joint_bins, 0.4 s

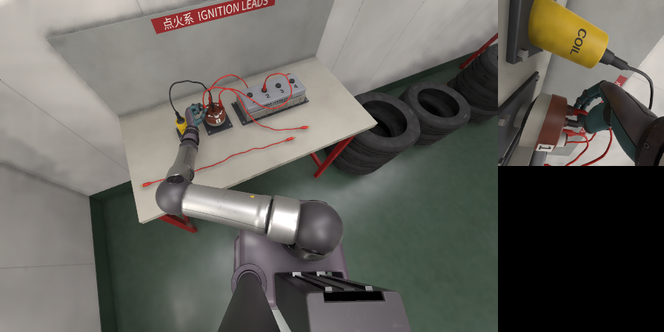R joints -75 94 -50 65 -80 42 87, 648 363 121, 77 -62 -15, 64 73 24, 6, tips 8 38 122, 24 56 125, 7 62 126, -10 43 56, -22 42 51. Torso joints 820. Base. Camera 2 156 833, 43 -1 -90, -2 -100 0

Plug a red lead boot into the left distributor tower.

130 119 132 130 129 121 102 0 128 128 128 128 128 128 128 128 128 128 128 128 128 128 128 128 128 128 128
